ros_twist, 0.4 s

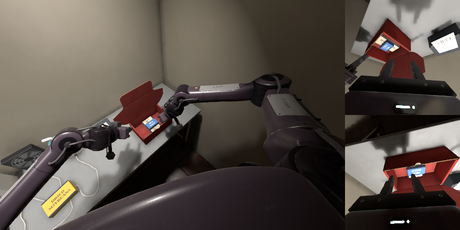R 533 -105 135, 40 16 -90, -36 93 1, 46. L 489 117 200, 58 -23 -78, 37 93 0, 46. Base. Camera 125 -22 739, 56 -18 -81, -30 -95 0

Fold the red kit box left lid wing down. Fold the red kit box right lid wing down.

right_twist: {linear: {x: 0.061, y: -0.021, z: 0.026}, angular: {x: 0.08, y: -0.13, z: 0.20}}
right_gripper: {position: 0.046}
left_twist: {linear: {x: 0.039, y: 0.049, z: 0.011}, angular: {x: -0.06, y: 0.03, z: 0.12}}
left_gripper: {position: 0.046}
cmd_vel: {linear: {x: 0.000, y: 0.000}, angular: {z: 0.000}}
